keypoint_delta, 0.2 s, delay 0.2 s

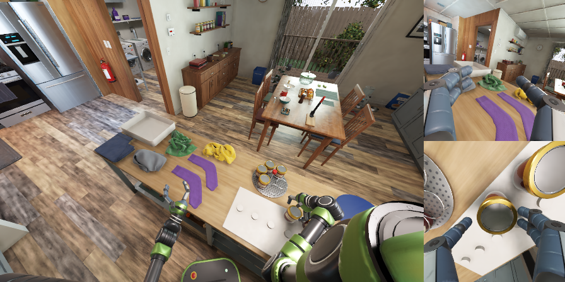R 477 853 282, 0 100 -1, 37 -1 -93, 79, tips 0 -48 145, 12 48 147, -12 48 147. L -197 721 366, -26 -17 95, 96 -11 24, 76, tips 0 47 145, 12 -46 147, -12 -47 147. Base. Camera 1834, 0 71 70, 100 0 0

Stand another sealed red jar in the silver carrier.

R500509499502500497499500505t500503500i500497500m500497500 L500500500504499501496501499t500500500i500500500m500500500 B500500500
